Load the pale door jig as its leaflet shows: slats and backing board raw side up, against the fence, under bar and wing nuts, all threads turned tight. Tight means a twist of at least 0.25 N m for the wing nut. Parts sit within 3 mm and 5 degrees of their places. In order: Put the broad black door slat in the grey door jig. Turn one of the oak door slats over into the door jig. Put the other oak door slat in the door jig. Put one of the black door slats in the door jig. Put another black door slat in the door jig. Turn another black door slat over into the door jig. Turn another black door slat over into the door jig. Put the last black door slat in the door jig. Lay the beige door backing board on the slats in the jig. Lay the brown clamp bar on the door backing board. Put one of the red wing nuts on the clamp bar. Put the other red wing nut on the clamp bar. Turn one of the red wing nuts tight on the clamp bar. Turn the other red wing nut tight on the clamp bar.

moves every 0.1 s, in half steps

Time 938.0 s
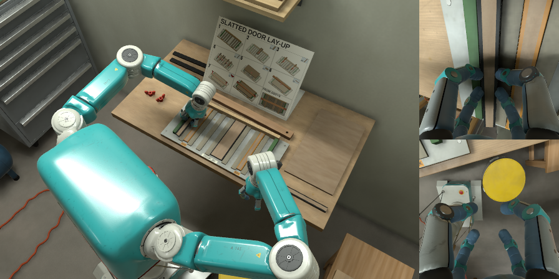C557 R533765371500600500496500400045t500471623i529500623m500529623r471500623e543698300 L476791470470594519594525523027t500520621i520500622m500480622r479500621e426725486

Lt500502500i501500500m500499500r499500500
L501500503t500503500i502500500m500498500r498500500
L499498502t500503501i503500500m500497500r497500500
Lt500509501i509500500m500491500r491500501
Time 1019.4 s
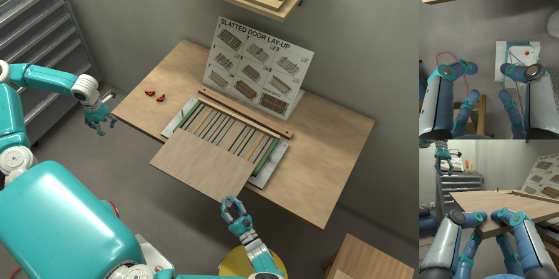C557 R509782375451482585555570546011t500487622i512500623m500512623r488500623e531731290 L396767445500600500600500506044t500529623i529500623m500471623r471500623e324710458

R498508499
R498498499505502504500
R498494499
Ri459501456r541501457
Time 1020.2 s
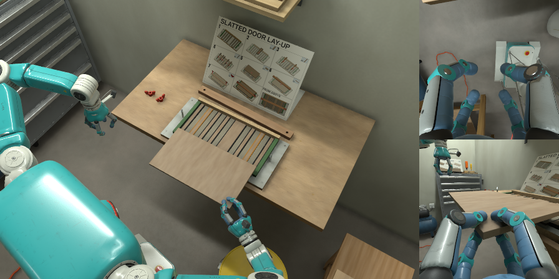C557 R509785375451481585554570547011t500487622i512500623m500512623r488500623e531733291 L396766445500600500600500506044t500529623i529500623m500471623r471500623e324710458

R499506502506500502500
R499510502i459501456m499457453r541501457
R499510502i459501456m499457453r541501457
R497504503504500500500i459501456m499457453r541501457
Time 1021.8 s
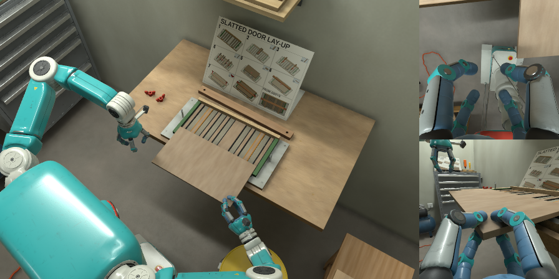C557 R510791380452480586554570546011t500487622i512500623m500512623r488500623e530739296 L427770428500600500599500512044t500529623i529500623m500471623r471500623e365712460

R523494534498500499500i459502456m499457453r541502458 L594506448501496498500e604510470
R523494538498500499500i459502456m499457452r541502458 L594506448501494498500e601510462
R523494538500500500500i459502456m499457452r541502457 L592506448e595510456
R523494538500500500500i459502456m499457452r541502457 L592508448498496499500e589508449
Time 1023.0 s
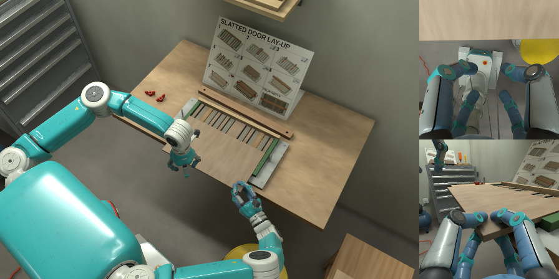C557 R519791394451487586556571542010t500488622i512500622m500512623r488500623e530740306 L473775404500600500598500520044t500529623i529500623m500471623r471500623e408717436

Ri460502457m499457451r540502457
Ri460502457m499457451r540502457
Ri460502457m499457451r541502457
Ri460502458m499457452r541502458
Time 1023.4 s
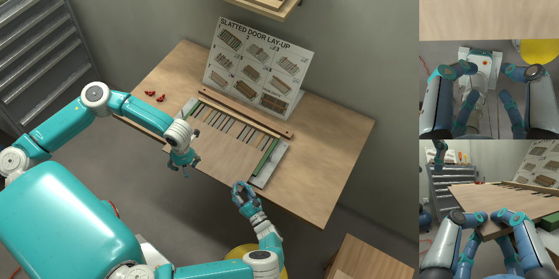C557 R519791394451487586556571542010t500488622i512500622m500512623r488500623e530740306 L473775404500600500598500520044t500529623i529500623m500471623r471500623e408717436

Ri460502458m499457451r540502458 L498496499
Ri460502458m499457450r540502458
Ri460502458m499457451r540502458
Rt499529476i460502458m499457451r541502457
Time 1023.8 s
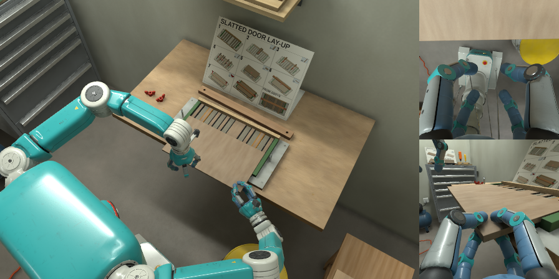C557 R519791394451487586556571542010t500488622i512500622m500512623r488500623e530740306 L473775404500600500598500520044t500529623i529500623m500471623r471500623e408717436

R499496497500500500500t500524483i466502471m499463466r535502470
Rt500509495i486501492m499485491r514501492
Rt500499500i501500500m500501500r499500500
Rt500498500i502500500m500502500r498500500
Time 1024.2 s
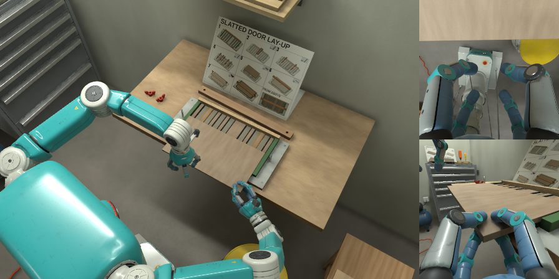C557 R519791394451488586556572542012t500487622i513500623m500512623r488500623e530739306 L473775404500600500598500520044t500529623i529500623m500471623r471500623e408716436

Rt500497500i503500500m500504500r496500500
Rt500496500i503500500m500504500r496500500
Rt500486500i514500499m500515499r486500499
Rt500488501i513500500m500515499r485500500
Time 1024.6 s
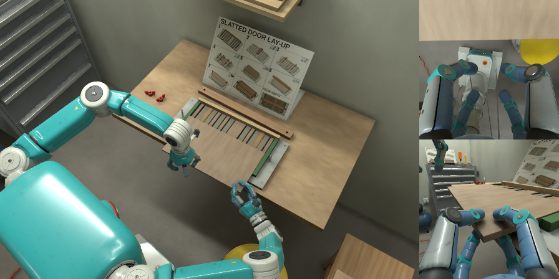C557 R519791394451487586556571542024t500480622i518500623m500518623r482500623e530740306 L473775404500600500598500520044t500529623i529500623m500471623r471500623e408716436

Rt500492501i510500500m500510500r490500500
R501498498
Rm500506501
Rr501500500
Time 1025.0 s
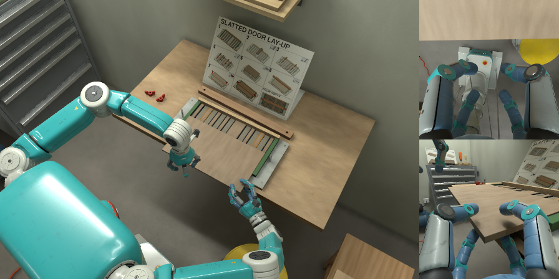C557 R519791394451487586556571542037t500472623i528500623m500523622r472500623e530740306 L473775404500600500598500520044t500529623i529500623m500471623r471500623e408717436

R503498497m500507501
Rm500508502 L500506500
R505500493m500509502 L500518500
R512500477 L500536500
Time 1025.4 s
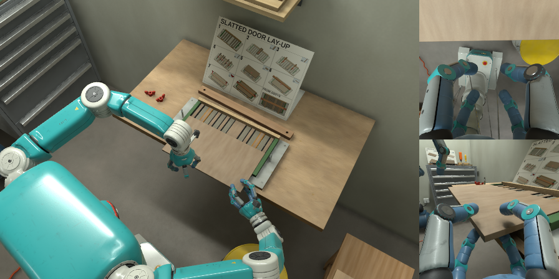C557 R519791393451487586556571542039t500472623i528500623m500525623r473500623e530740305 L473777404500600500598500520044t500529623i529500623m500471623r471500623e408718436

R522498459m500508502 L500550500
R526494444m500502500 L500554500
R526486433m500497499 L500550500
R516470426m500496499e502474434 L502534505
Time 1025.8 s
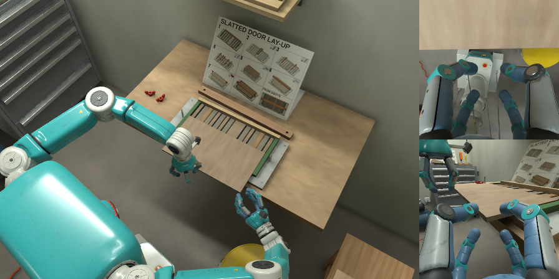C557 R524790384451487587556572542046t500472623i528500623m500532624r473500623e531738298 L473787404500600500598500520044t500529623i529500623m500471623r471500623e409724436

R505454426e500462428 L506518511
R496454442m500498500 L510504517
R492466462 L514500523
R495482481 L520498530
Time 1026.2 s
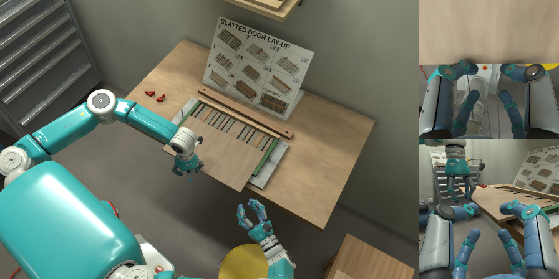C557 R525782369451487587556571542042t500472623i528500623m500528623r473500623e530730285 L475791408500600500598500520044t500529623i528500623m500471623r471500623e409726436

L523496534
L526496537t500501500i502500501
L526498541i503500501
L525500539
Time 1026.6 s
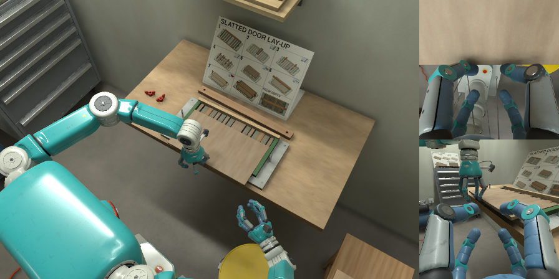C557 R525781369451487586556571542042t500472623i528500623m500528623r473500623e530729284 L481791416500600500598500520044t500529623i528500623m500471623r471500623e411727434

L524500536i503500501
L521498533500500500500
L517498527i504500501
L512500518t500502500
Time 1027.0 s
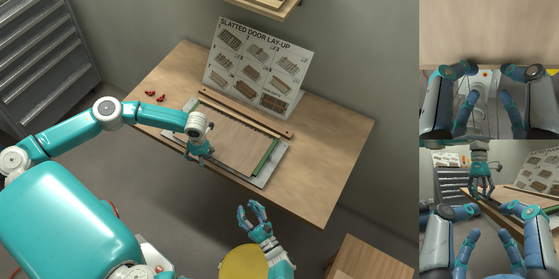C557 R525781369451487586556571542042t500472623i528500623m500528623r473500623e530729284 L486791423500600500598500520044t500529623i528500623m500471623r471500623e414729430

L508500512i504500501
L505498509t500502501
L504498506i504500501
Li505500501
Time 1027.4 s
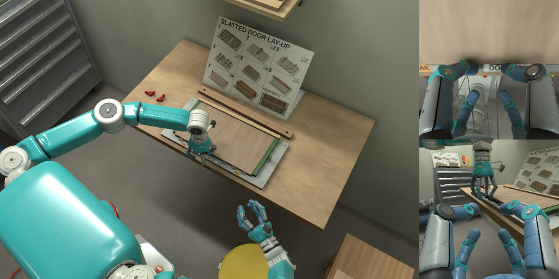C557 R525781369451487586556571542042t500472623i528500623m500528623r473500623e530729284 L487791425500600500598500520045t500530623i528500623m500471623r471500623e415730429

hold
R500496500
hold
Lt500501500
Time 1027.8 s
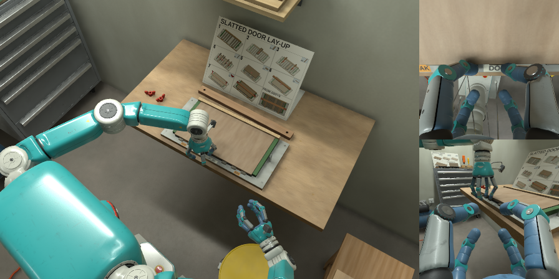C557 R525781369451487586556571542042t500472623i528500623m500528623r473500623e530729284 L487791425500600500598500520045t500530623i528500623m500471623r471500623e415730429

Li506500502
L498498499
L497494497
L493478495i506500501
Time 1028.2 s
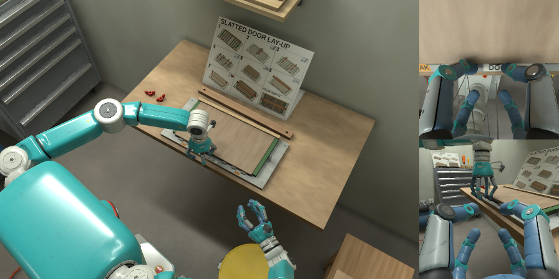C557 R525781369451487586556571542042t500472623i528500623m500528623r473500623e530729284 L487791425500600500598500520046t500530623i530500624m500471623r471500623e415729429

L492452492t500499500
L482434492i499500499
L463424500500502500500i496500499
L438436513
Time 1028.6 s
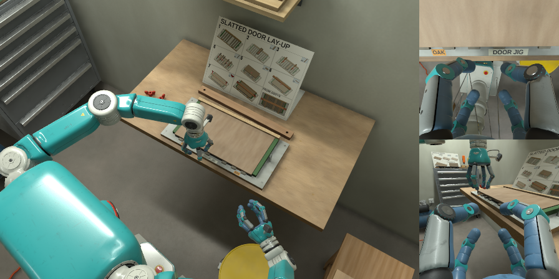C557 R525781369451487586556571542042t500472623i528500623m500528623r473500623e530729284 L483779424500600500598499519045t500529623i532500624m500471623r471500623e411722434

L406458521500504500500
L385476525498506499500
L377482528497506501500
L375486529499506502500
